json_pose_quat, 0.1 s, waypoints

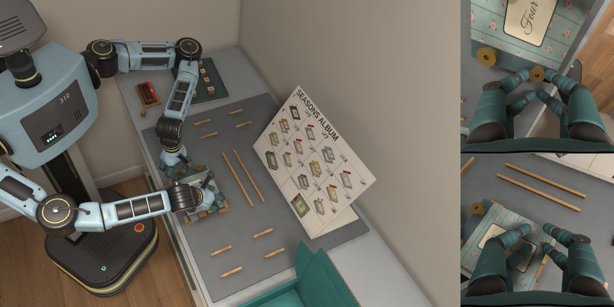R 547 157 74, 6 64 -77, 100 -9 0, 17, tips 19 -16 131, 19 17 131, -19 16 131, -19 -16 131. L 378 176 62, 1 0 -100, -21 -98 -1, 19, tips 19 17 131, 19 -18 131, -19 -9 128, -19 8 128. Base. Camera 903 -374 1132, -30 53 -79, 84 54 4
{"right": {"position": [0.547, 0.157, 0.074], "rotation": [0.229, -0.695, -0.633, -0.253], "gripper": 0.017, "thumb": [0.019, -0.016, 0.131], "index": [0.019, 0.017, 0.131], "middle": [-0.019, 0.016, 0.131], "ring": [-0.019, -0.016, 0.131]}, "left": {"position": [0.378, 0.176, 0.062], "rotation": [0.002, -0.994, 0.106, -0.003], "gripper": 0.019, "thumb": [0.019, 0.017, 0.131], "index": [0.019, -0.018, 0.131], "middle": [-0.019, -0.009, 0.128], "ring": [-0.019, 0.008, 0.128]}, "base": [0.000, 0.000, 0.000]}

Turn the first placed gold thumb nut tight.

{"right": {"position": [0.548, 0.157, 0.067], "rotation": [0.227, -0.698, -0.631, -0.251], "thumb": [0.019, -0.016, 0.130], "index": [0.019, 0.016, 0.132], "middle": [-0.019, 0.019, 0.132], "ring": [-0.019, -0.018, 0.132]}, "left": {"position": [0.381, 0.181, 0.062], "rotation": [0.000, -0.970, 0.245, -0.001], "gripper": 0.004, "thumb": [0.019, 0.009, 0.129], "index": [0.020, -0.010, 0.128], "middle": [-0.019, -0.009, 0.129], "ring": [-0.019, 0.009, 0.129]}, "base": [-0.001, 0.000, 0.000]}
